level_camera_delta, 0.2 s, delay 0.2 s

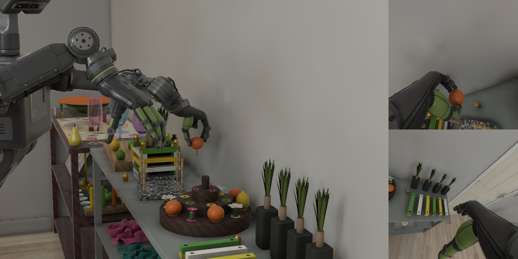R -123 261 1205, 0 100 0, 97 0 -24, 96, tips 15 -12 123, 21 106 124, 4 106 125, -13 107 122, -28 104 102. L 10 396 1832, 8 97 21, -80 19 -56, 35, tips 15 -22 124, 24 -72 125, 6 -73 125, -10 -43 56, -22 -41 51. Base. Camera 580, 0 19 98, 100 -1 0

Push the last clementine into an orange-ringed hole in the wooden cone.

R500500500 L502531404500500500485t502471491i498515496m500514495r500500501l501501501 B500500500
